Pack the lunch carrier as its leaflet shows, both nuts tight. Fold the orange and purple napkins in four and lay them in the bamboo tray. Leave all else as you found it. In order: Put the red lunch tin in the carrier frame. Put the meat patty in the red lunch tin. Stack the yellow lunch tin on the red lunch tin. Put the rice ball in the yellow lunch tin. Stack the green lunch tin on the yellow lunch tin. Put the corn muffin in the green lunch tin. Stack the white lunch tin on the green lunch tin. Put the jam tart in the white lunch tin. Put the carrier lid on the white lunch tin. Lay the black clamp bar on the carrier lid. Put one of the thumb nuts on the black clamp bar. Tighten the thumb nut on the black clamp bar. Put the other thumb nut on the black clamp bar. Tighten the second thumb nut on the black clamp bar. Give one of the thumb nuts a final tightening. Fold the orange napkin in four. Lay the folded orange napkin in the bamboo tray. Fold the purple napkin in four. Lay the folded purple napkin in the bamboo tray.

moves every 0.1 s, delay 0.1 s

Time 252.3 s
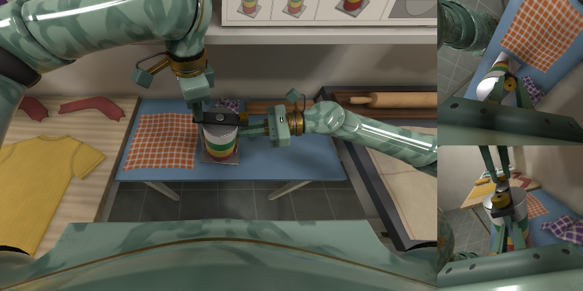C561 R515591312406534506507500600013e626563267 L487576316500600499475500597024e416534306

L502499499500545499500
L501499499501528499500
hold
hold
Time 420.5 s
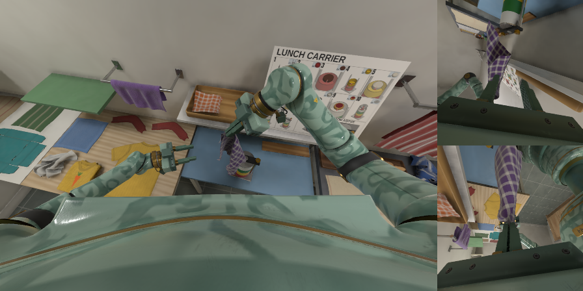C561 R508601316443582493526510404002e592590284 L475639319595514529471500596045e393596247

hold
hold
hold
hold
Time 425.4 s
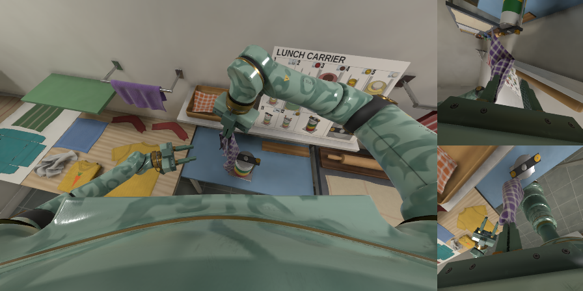C561 R507601315483599497582512444002e585565306 L475639319595514529471500596045e393596247

hold
L503500500501498500493
L506501500502496499500
L510502500503494499493e514513485
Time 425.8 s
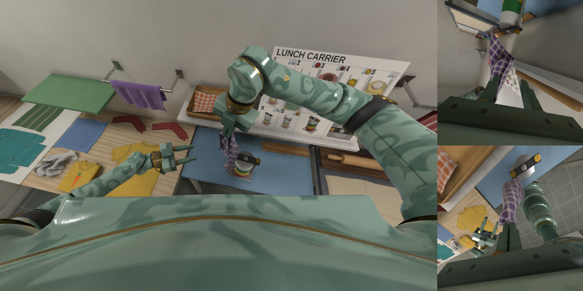C561 R507601315483599497582512444002e585565306 L476639319594514530470499595041e393597247

L513502501504493499493e520516481
L513502501504492499493e522516480
L513502500504492499493e524515479
L513502500505492499495e526514480
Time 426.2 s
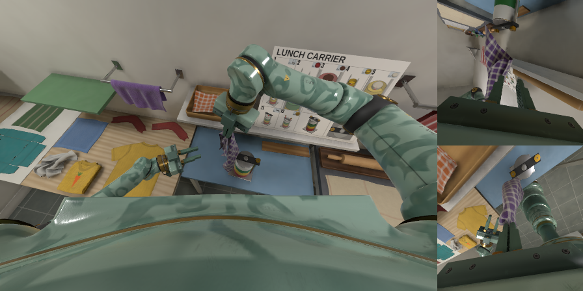C561 R507601315483599497582512444002e585565306 L481640320591510540460495592027e401603240

L513502501505492499500e526511483
L513503501504492499500e524509485
L512503500504492499500e524508486
L512502501505492498500e525508486
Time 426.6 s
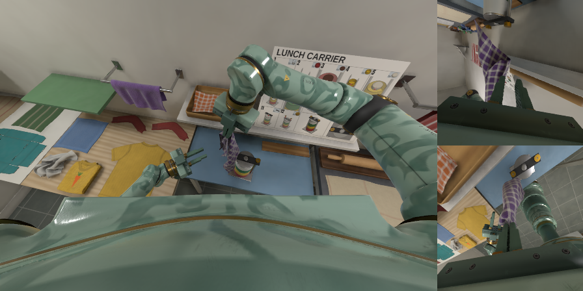C561 R507601315483599497582512444002e585565306 L487642320586506551450489586022e412608232

L512502501504492499500
L511502502503494499500
L510501503502496499500
R500500500 L509501504
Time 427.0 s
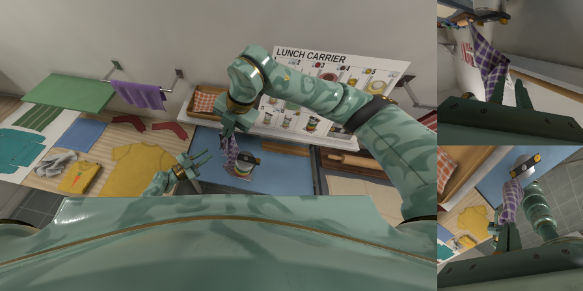C561 R507601315483599497582512444002e585565306 L492643321580501560441485579022e423611227

L507501504
L506501505
L506500505
L505500503
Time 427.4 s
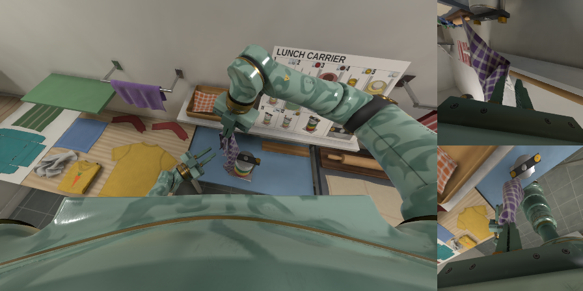C561 R507601315483599497582512444002e585565306 L496643323579500562439485578022e427612228

L504500502
L502500501
hold
hold
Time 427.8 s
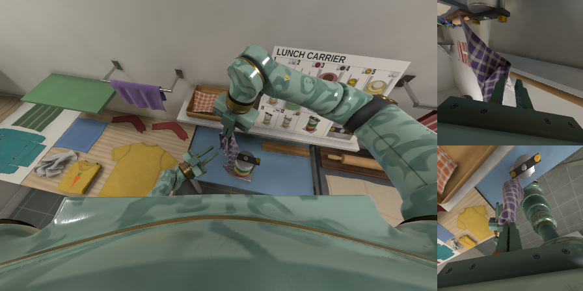C561 R507601315483599497582512444002e585565306 L497643324579500561439485578022e428612230

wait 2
L501500501
L503500502
L505500502
L507500502
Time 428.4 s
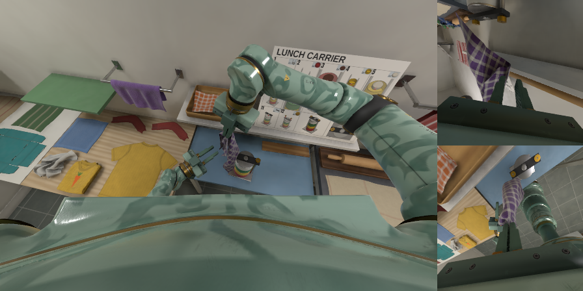C561 R507601315483599497582512444002e585565306 L498643324579500561439485578022e428612230

L508500503
L507500503
L506500504
L506499504
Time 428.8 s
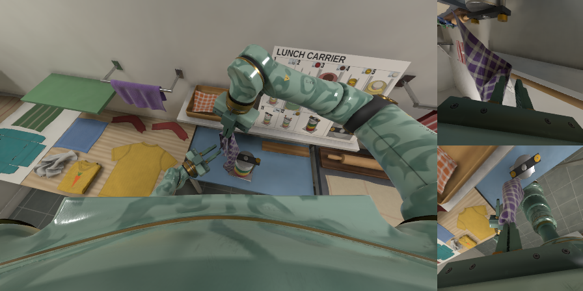C561 R507601315483599497582512444002e585565306 L501643326579500561439485578022e431613232

L506499505
L506500505
L506500504
L505500504
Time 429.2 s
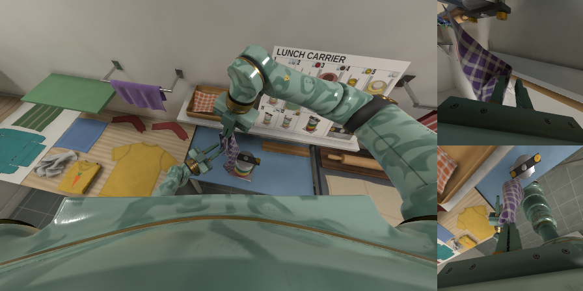C561 R507601315483599497582512444002e585565306 L504643328579500561439485578022e433613234

L504499504
L503499502
L502500501
hold
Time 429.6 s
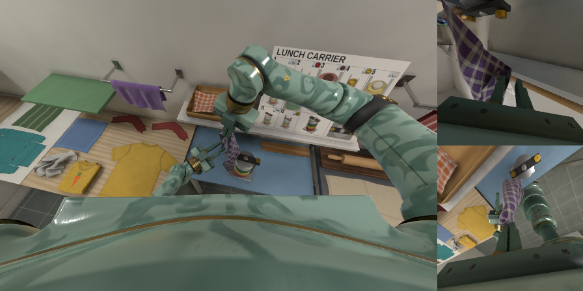C561 R507601315483599497582512444002e585565306 L506643330579500561439485578022e434613236

hold
hold
hold
hold
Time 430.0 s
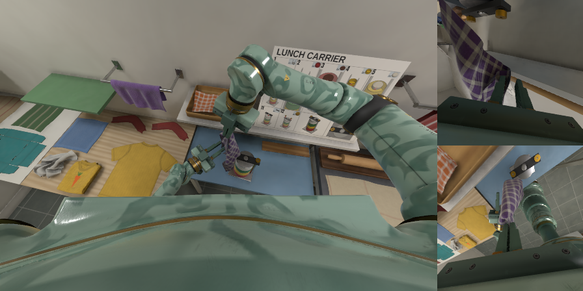C561 R507601315483599497582512444002e585565306 L506643330579500561439485578022e435613236

hold
hold
hold
hold
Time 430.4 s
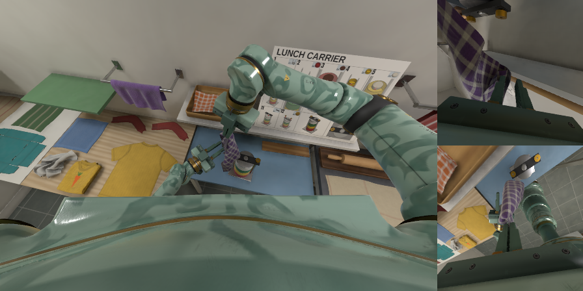C561 R507601315483599497582512444002e585565306 L506643330579500561439485578022e435613236

hold
L500500500500500500493
L501500500
L502500501
